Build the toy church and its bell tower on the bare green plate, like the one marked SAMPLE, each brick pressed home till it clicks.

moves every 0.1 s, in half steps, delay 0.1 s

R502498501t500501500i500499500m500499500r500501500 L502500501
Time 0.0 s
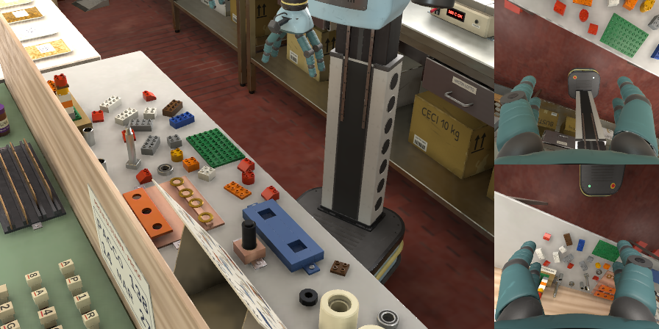C534 R465642657500600500580500440112t519434631i519566631m481566631r481434631e474579732 L525656585500600500420500560112t519566631i519434631m481434631r481566631e601611582

Rt500512500i500488500m500488500r500512500 L516502499500496500500
L535508494500488500500
Rt500511499i500489499m500489499r500511499 L564516486500478500500
Rt500511499i500490499m500490499r500510499 L589522480500470500500t500499500i500501500m500501500r500499500
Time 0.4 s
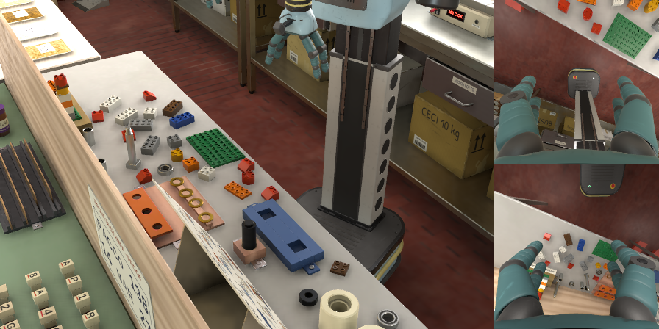C534 R465642657500600500580500440094t519445631i519556632m481556632r481444632e474579732 L528657584500600500417500556112t519566631i519434631m481434631r481566631e603611582

Rt500512500i500489500m500489500r500511500 L605526476500466500500t500488500i500512500m500512500r500488500
Rt500513500i500488500m500488500r500512500 L611528475500464500500t500488500r500488500
Rt500513500i500488500m500488500r500512500 L611530475501462498500t500489500i500511500m500511500r500489500
Rt500512500i500488500m500488500r500512500 L611532475501462498500t500489500i500511500m500511500r500489500
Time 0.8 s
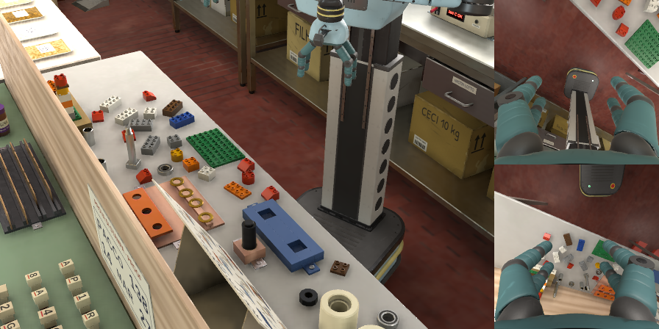C534 R465642656500600500580500440063t519462631i519541631m481541631r481459631e474579732 L549662579499600499406499535092t519554631i519445631m481445631r481555631e626616581

Rt500505500i500489500m500489500r500511500 L611532475501462498500t500489500i500511500m500511500r500489500
Rt500504500i500495500m500495500r500505500 L611534475501462498500t500489500i500511500m500511500r500489500
R503500502t500501500i500499500m500499500r500501500 L608534475501462498500t500489500i500511500m500511500r500489500
Rt500507499i500492499m500492499r500508499 L601534475500464497500t500489500i500511500m500511500r500489500
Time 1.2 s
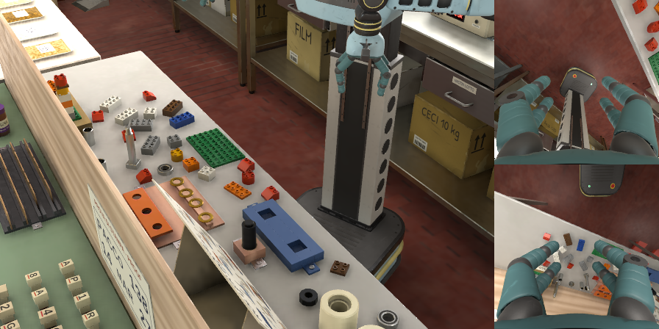C534 R465642656500600500580500440048t519468631i519533631m481533631r481467631e474579732 L567668575499600500401499514069t519542631i519456631m481456631r481544631e640620585

Rt500501500i500498500m500498500r500502500 L586532481500470497500t500490500i500511500m500511500r500489500
Rt500506499i500490498m500490498r500510498 L568526484500478497500t500495500i500505500m500505500r500495500
Rt500498500i500501500m500501500r500499500 L543518490500486497500t500497500i500505500m500505500r500495500
L521508496t500496499i500505499m500505499r500495499
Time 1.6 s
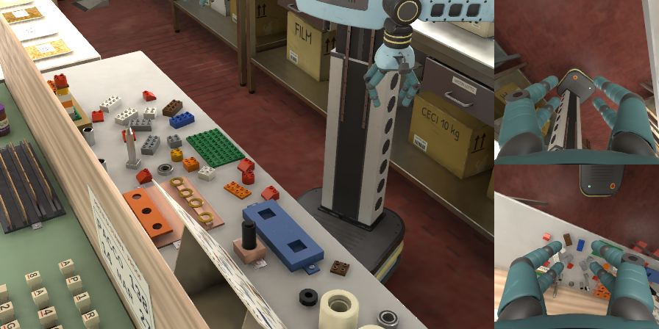C534 R466642656500600500580500440037t519473630i519526630m481526630r481474630e474579732 L582674571500600500400500495049t519531632i519466632m481466632r481534632e655625593

L507502501500498500500t500491498i500513497m500513497r500487497
Lt500500499i500502500m500502500r500498500
Lt500503500
hold
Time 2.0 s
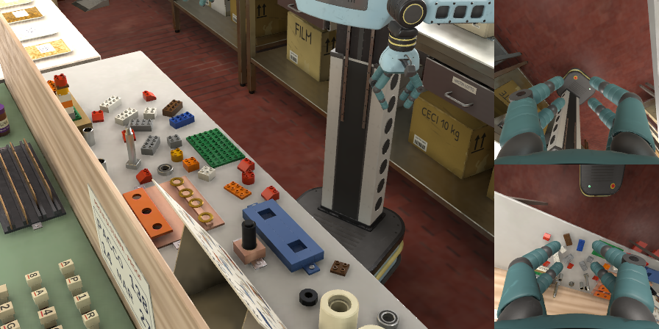C534 R465642656500600500580500440044t519470631i519530631m481530631r481470631e474579732 L583674571500600500400500494038t519527630i519473630m481473630r481527630e656626594

Lt500502501
hold
R502498504 L500498503i500499500m500499500r500501500
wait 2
L500498503
R500500503
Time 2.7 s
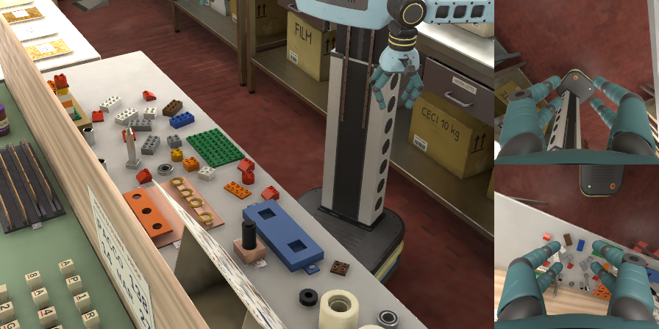C534 R466642657500600500580500440044t519470631i519530631m481530631r481470631e475579732 L583674571500600500400500494044t519530631i519470631m481470631r481530631e656626594

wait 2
R495498506499498502500
R480496512496492502500
R461494520495484504500
R441492533494474505500e491520534
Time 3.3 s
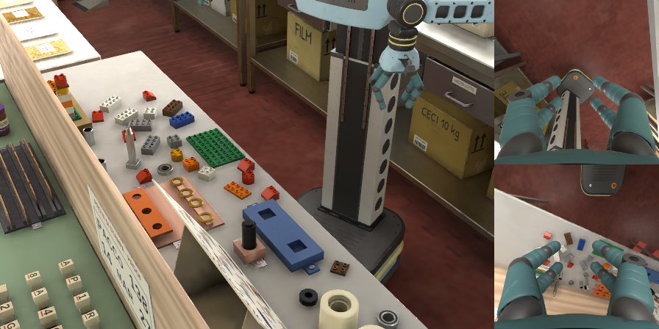C534 R462641658499600498583500444044t519470631i519530631m481530631r481470631e474580735 L583674571500600500400500494044t519530631i519470631m481470631r481530631e656626594

R424494545492464507500e490528545
R410500557491454508500e487540556
R402510568491444511500e485554562
R398524575493434512500e482566562
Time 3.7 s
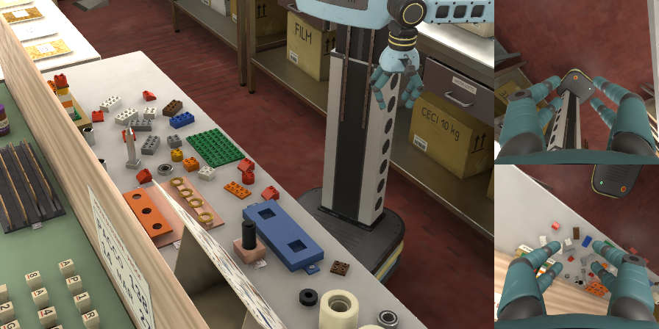C534 R449641665497600493593500464044t519470631i519530631m481530631r481470631e472585742 L583674571500600500400500494044t519530631i519470631m481470631r481530631e656626594

R400542579496426512500e479578560
R409562578499418512500
R419580571501408511500
R433598557504400511500e473606528
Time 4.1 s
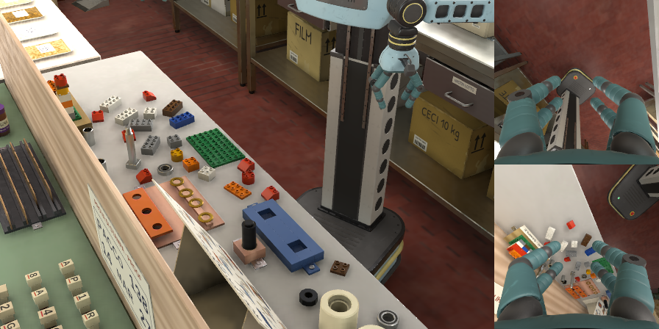C534 R429651680496599486598506518044t519470631i519530631m481530631r481470631e467604755 L583674571500600500400500494044t519530631i519470631m481470631r481530631e656626594

R450610537505392509500e470610509
R468616515508386509500e468612493
R482616494508382509500e470604479
R496612476508382509500e470600467
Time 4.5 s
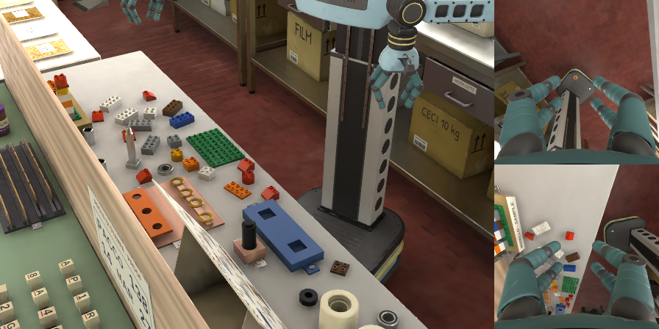C534 R422672684501599489563508577044t519470631i519530631m481530631r481470631e461623755 L583674571500600500400500494044t519530631i519470631m481470631r481530631e656626594

R504602462507384508500e473590456
R512590451507388508500e477576449
R516574447508396509500e479562443
R519558446508406509500e483550446
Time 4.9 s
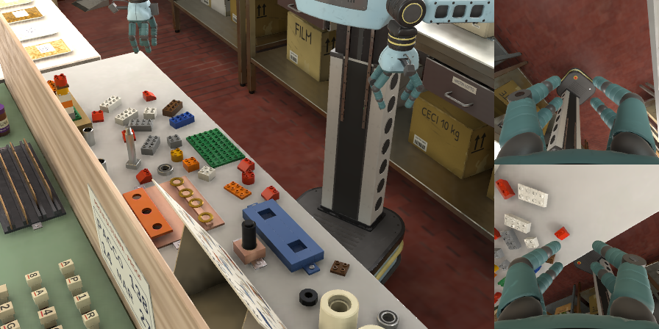C534 R423689676503600495497505600044t519470631i519530631m481530631r481470631e457638747 L583674571500600500400500494044t519530631i519470631m481470631r481530631e656626594

R517544452507422508500e487538452
R515530461505438506500e491528460
R512520471505456504500e493518469
R508510483502474501500
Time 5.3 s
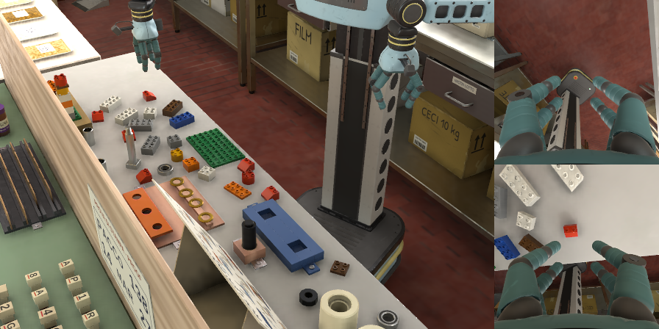C534 R425695669501600499458501591044t519470631i519530631m481530631r481470631e456643741 L583674571500600500400500494044t519530631i519470631m481470631r481530631e656626594

hold
R503500500499496502500
hold
hold
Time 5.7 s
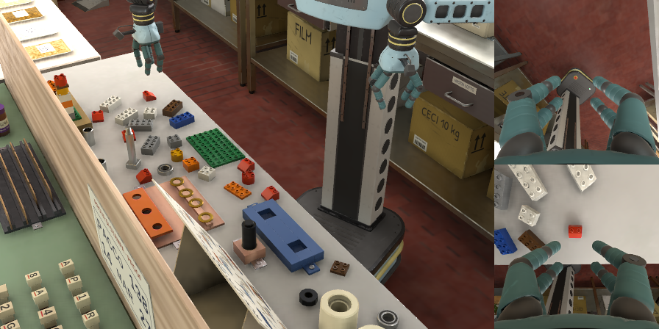C534 R425696668500600500450500587044t519470631i519530631m481530631r481470631e455644738 L583674571500600500400500494044t519530631i519470631m481470631r481530631e656626594

hold
R502514501500502500500
R502532501
R502548501
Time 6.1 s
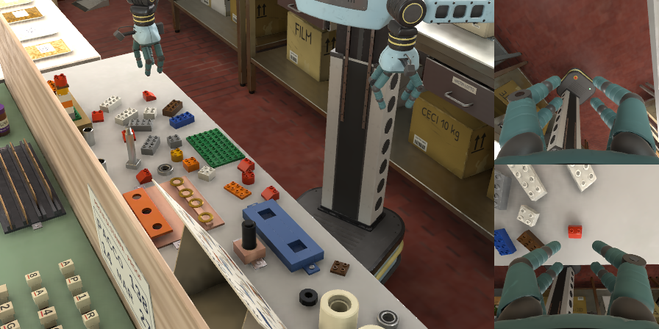C534 R426699668500600500451500587044t519470631i519530631m481530631r481470631e455645738 L583674571500600500400500494044t519530631i519470631m481470631r481530631e656626594

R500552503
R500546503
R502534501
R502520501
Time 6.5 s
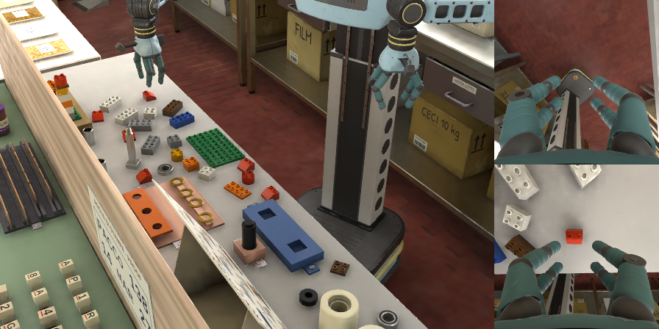C534 R425708668500600500451500587044t519470631i519530631m481530631r481470631e456647738 L583674571500600500400500494044t519530631i519470631m481470631r481530631e656626594

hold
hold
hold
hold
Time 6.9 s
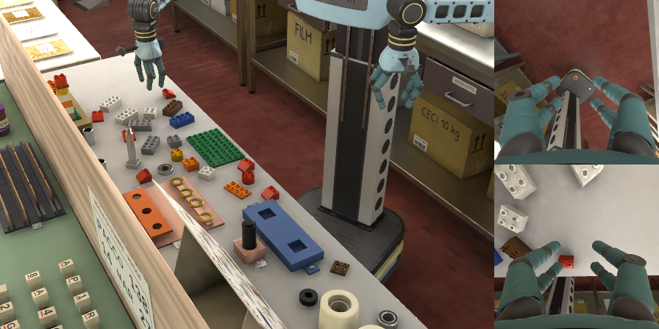C534 R425709668500600500451500587044t519470631i519530631m481530631r481470631e456647738 L583674571500600500400500494044t519530631i519470631m481470631r481530631e656626594

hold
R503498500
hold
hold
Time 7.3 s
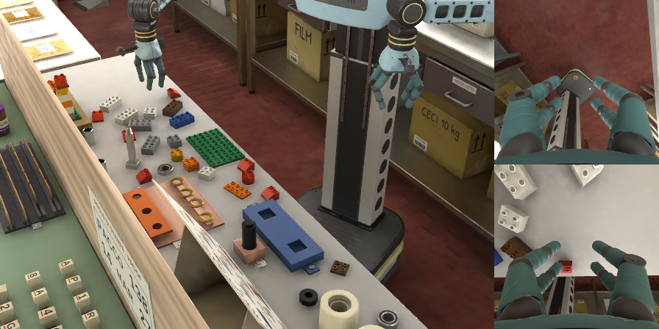C534 R426709668500600500451500587044t519470631i519530631m481530631r481470631e456647738 L583674571500600500400500494044t519530631i519470631m481470631r481530631e656626594

R502498501
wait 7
R515492504500502500500
R531486506
R554488509500504500500
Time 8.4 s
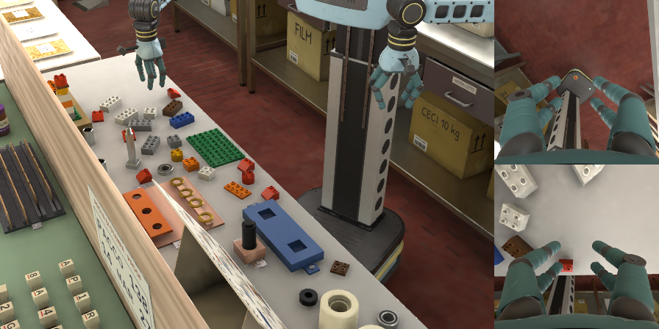C534 R428708668500600500452500588044t519470631i519530631m481530631r481470631e456647739 L583674571500600500400500494044t519530631i519470631m481470631r481530631e656626594

R571492513500506500500
R579498513
R571502513501504498500
R551508509
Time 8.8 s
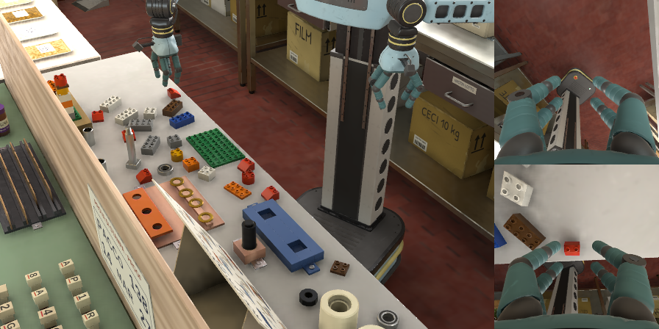C534 R439707670499600500454500589044t519470631i519530631m481530631r481470631e457644743 L583674571500600500400500494044t519530631i519470631m481470631r481530631e656626594

R533512506500502497500
R518510504
hold
hold
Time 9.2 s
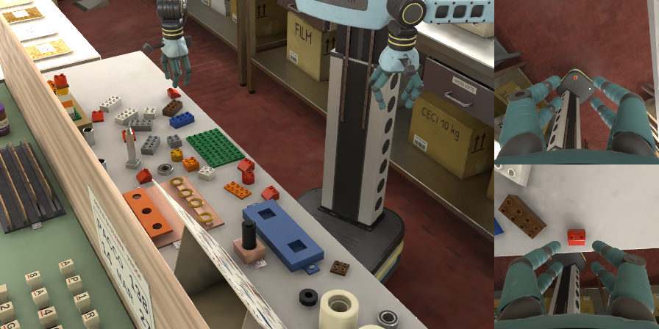C534 R445709671500600500455500589044t519470631i519530631m481530631r481470631e457643745 L583674571500600500400500494044t519530631i519470631m481470631r481530631e656626594

hold
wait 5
R500512503
R499524502502502501500
R499534502
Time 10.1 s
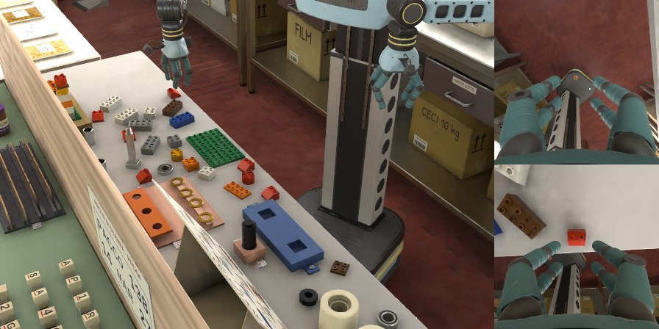C534 R445711671500600500455500589044t519470631i519530631m481530631r481470631e457644745 L583674571500600500400500494044t519530631i519470631m481470631r481530631e656626594

R499536502
R502530501
R502522501t500505500i500494500m500494500r500506500
R502512501t500511500i500488500m500488500r500512500
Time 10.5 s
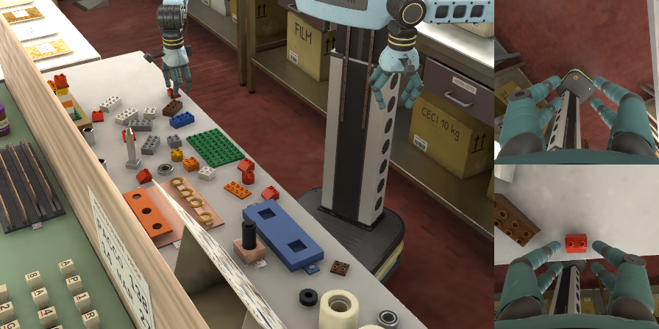C534 R444717670500600501456499590042t519471631i519529631m481529631r481471631e458646744 L583674571500600500400500494044t519530631i519470631m481470631r481530631e656626594

R502506501t500511500i500488500
R502502501t500511500i500489500m500489500r500511500
Rt500503499i500492498m500494498r500506498
Rt500514494i500475489m500480490r500520490
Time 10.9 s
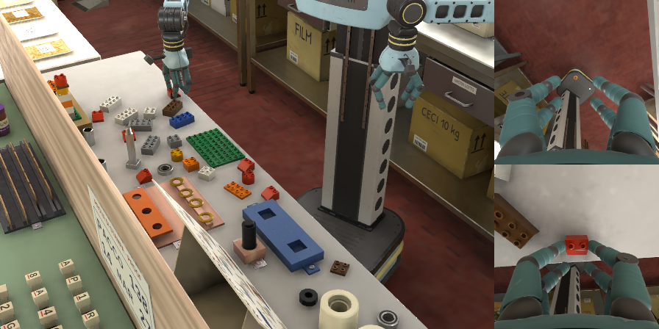C534 R444717670500600501456499590027t519479632i519522632m481517631r481483631e458646744 L583674571500600500400500494044t519530631i519470631m481470631r481530631e656626594

R500500503t500524487i500461477m500468480r500532480
R500498503t500527486i500460475m500470480r500530480
R502490501t500529486i500458474m500476484r500524484
R500474500
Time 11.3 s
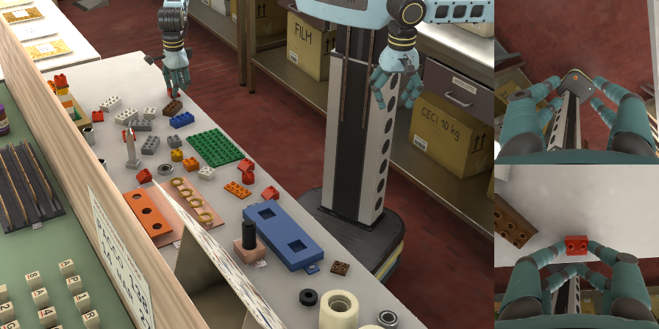C534 R444717671500600501456499590025t519480630i519521631m481505625r481495625e458646744 L583674571500600500400500494044t519530631i519470631m481470631r481530631e656626594

R495460494499496502500
R479456481500486500500
R460460464500474500500
R441470446500464500500
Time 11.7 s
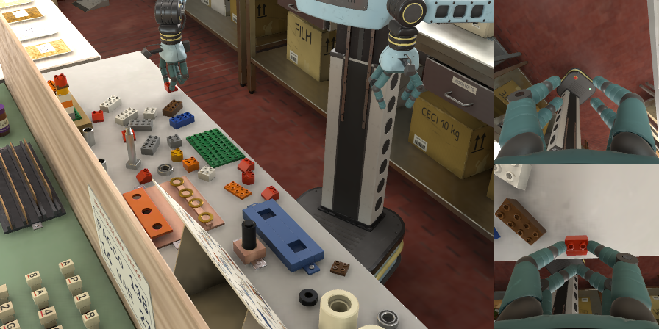C534 R442711668500600500451499587025t519480630i519521631m481505625r481495625e457645743 L583674571500600500400500494044t519530631i519470631m481470631r481530631e656626594

R429482432500458500500
R423492427500456500500
R423496427499454502500
R430498433499458502500
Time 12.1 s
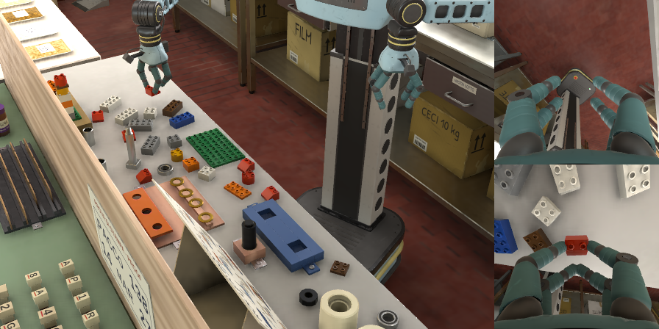C534 R427708654501600501428500569025t519480630i519521631m481505625r481495625e455652725 L583674571500600500400500494044t519530631i519470631m481470631r481530631e656626594

R440500443499464502500
R455502457498474503500
R469506471499484504500
R484504485
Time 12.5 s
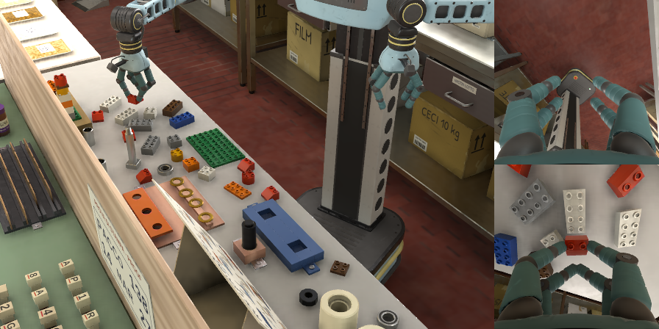C534 R418708646501600500417501556025t519480630i519521631m481505625r481495625e455653714 L583674571500600500400500494044t519530631i519470631m481470631r481530631e656626594

R494502495
hold
hold
hold
hold
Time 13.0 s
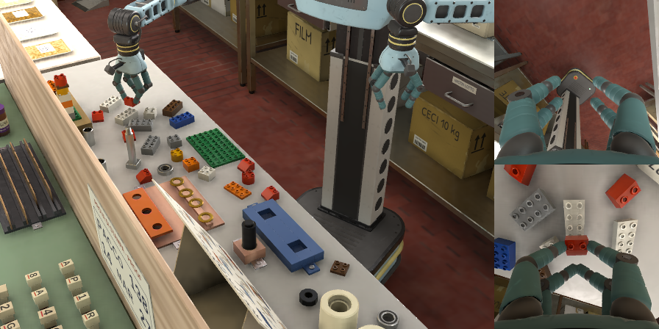C534 R417709644500600500416500554025t519480630i519521631m481505625r481495625e455653711 L583674571500600500400500494044t519530631i519470631m481470631r481530631e656626594

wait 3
Rt500528488i500457473
R500502497
R494506488503498502500
R492510481
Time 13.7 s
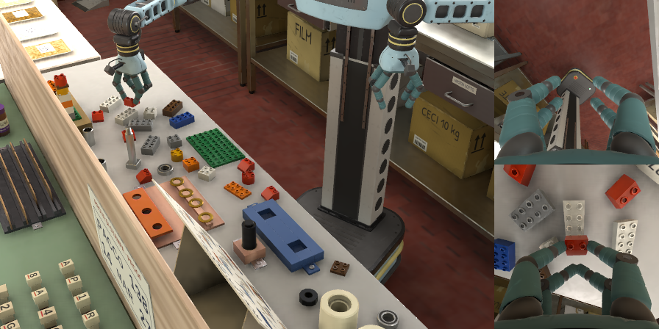C534 R416709644499600500416499554025t519480630i519520631m481505625r481495625e455653711 L583674571500600500400500494044t519530631i519470631m481470631r481530631e656626594

R495510481
R497508488500500503500
R498506496
R500506500
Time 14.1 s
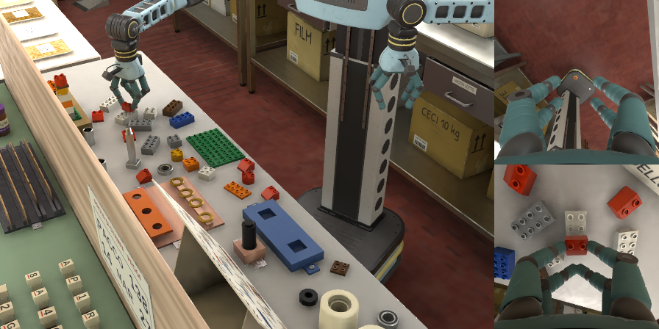C534 R415711640498600502416497554025t519480630i519520631m481505625r481495625e456653705 L583674571500600500400500494044t519530631i519470631m481470631r481530631e656626594

R502506501
R502506501
R502510501
R502514501
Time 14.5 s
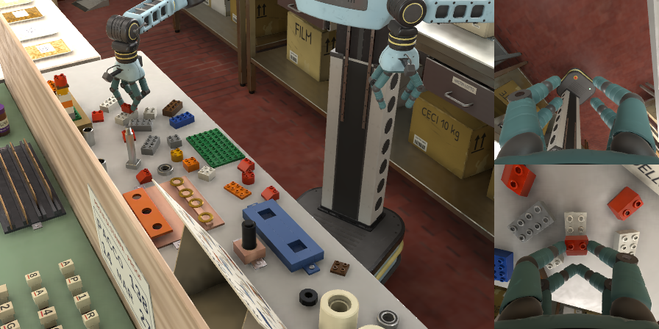C534 R415712640498600502416497554025t519480630i519521631m481505625r481495625e456653705 L583674571500600500400500494044t519530631i519470631m481470631r481530631e656626594

R502520501
R502522504
R502520504
R502518504
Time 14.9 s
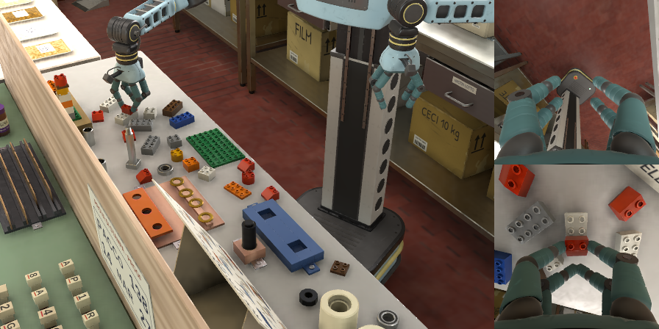C534 R415713640497600501416497554025t519480630i519521631m481505625r481495625e456654705 L583674571500600500400500494044t519530631i519470631m481470631r481530631e656626594

hold
Rt500528486i500458474
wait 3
R500510503t500516494i500473489m500486492r500514492
R500504503t500501499i500497499m500499499r500501499
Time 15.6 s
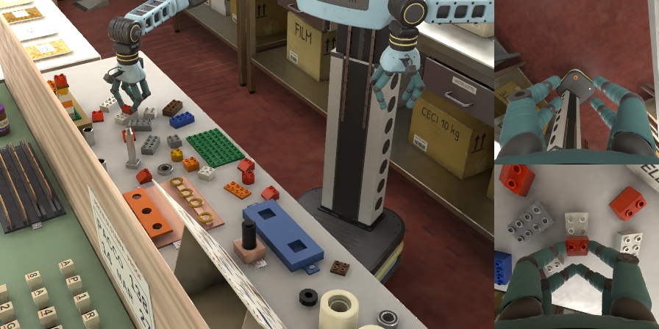C534 R415713640497600501416497554025t519481629i519522631m481505625r481495625e456654705 L583674571500600500400500494044t519530631i519470631m481470631r481530631e656626593

R500500503t500498500i500502500m500502500r500498500
R500498503t500496500i500503500m500504500r500496500
R500494503t500493501i500506500m500512502r500488502
R502488504t500491501i500506500m500515504r500485504
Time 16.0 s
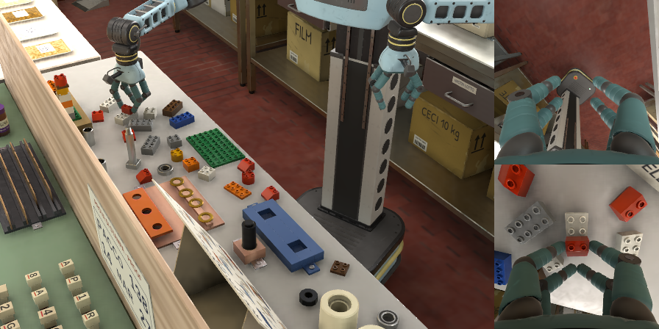C534 R415713640498600502416497553034t519476630i519526631m481510626r481490626e456654705 L583674571500600500400500494044t519530631i519470631m481470631r481530631e656626594

R505476504t500496501i500503500m500515504r500485504
R509464505501502498500m500511503r500489503
R524460511504508495500i500499500m500507502r500493502
R541464522509518492500t500498500i500502500m500507501r500493501
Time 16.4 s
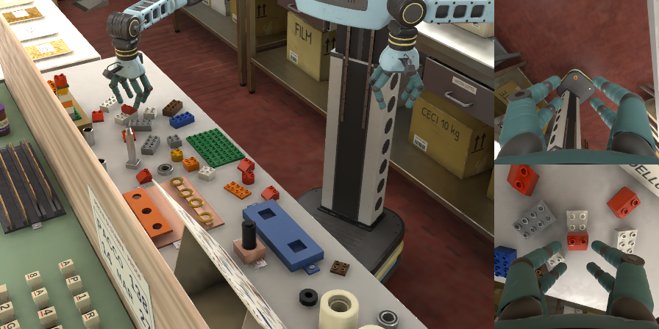C534 R417708641499600503416497555041t519472631i519529631m481525630r481475630e455652707 L583674571500600500400500494044t519530631i519470631m481470631r481530631e656626594

R562472531513526487500
R577478537515532484500
R582486538515532481500i500501500
R574492535514530483500
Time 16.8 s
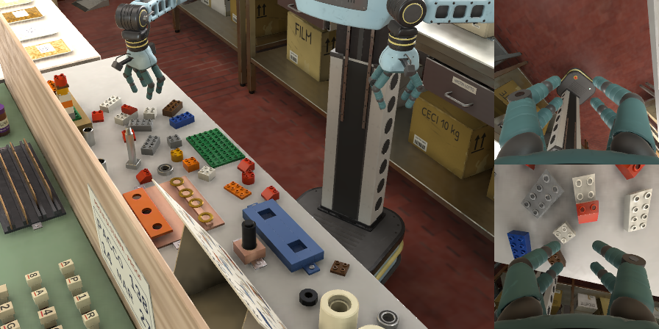C534 R429703647508599510427499569045t519470631i519530631m481530631r481470631e455653712 L583674571500600500400500494044t519530631i519470631m481470631r481530631e656626594

R559496528509522485500
R541498522506514489500
R525498514
hold
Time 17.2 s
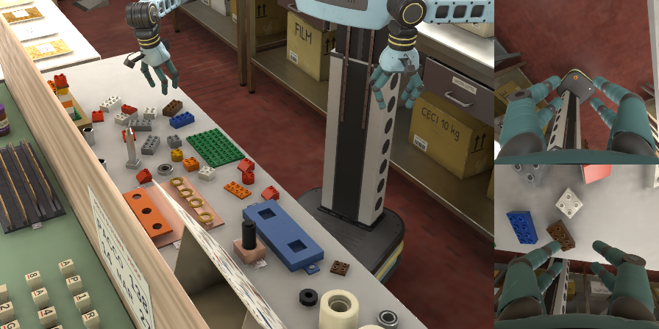C534 R438703651515598513435500576045t519470631i519530631m481530631r481470631e455653716 L583674571500600500400500494044t519530631i519470631m481470631r481530631e656626594

R503500502501502498500
R502500501
hold
hold
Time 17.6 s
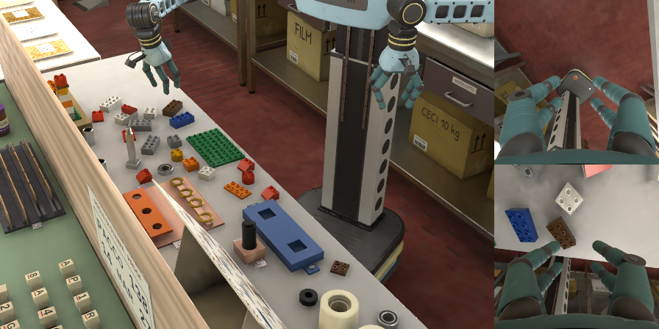C534 R438703651516598513436500577045t519470631i519530631m481530631r481470631e455654716 L583674571500600500400500494044t519530631i519470631m481470631r481530631e656626594

B504504496
B511511490
B519519482
B526525476
